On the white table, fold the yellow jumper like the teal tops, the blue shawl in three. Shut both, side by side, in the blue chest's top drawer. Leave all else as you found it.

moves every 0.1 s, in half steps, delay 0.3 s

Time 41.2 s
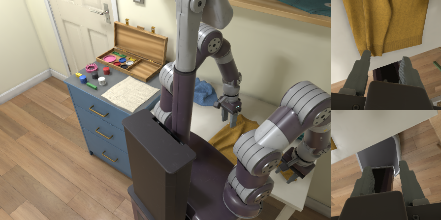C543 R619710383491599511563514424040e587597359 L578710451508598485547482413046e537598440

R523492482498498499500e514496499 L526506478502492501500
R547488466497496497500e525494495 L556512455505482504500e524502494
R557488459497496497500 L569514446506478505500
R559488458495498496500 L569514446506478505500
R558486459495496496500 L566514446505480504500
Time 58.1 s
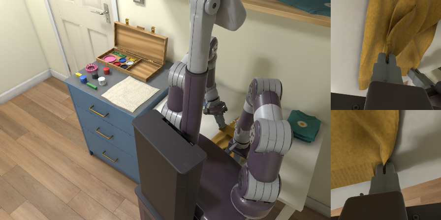C543 R587744424508599493575489434002e579622402 L575732468538586467565449443003e538617465

R479488516484500482500 L471510525
R483496514486500483500 L474510522
R484506510487500484500 L475508521
R485508511487500484500 L475508521
R485508511487500484500 L475508521
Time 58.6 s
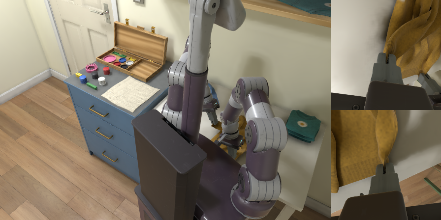C543 R582741428524595479571468437002e570626407 L567734476538586467565449443003e534620471

R485508511487500484500 L475508521
R485508511487498484500e471534531 L476506519e491506508
R491504505 L487504510
L496500502
R501500496500500500500
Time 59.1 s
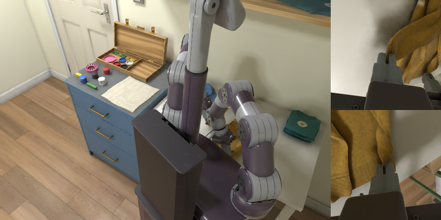C543 R578743432538586467565450443002e562636415 L560737482538586467565449443003e529623475

hold
hold
hold
hold
L501498496
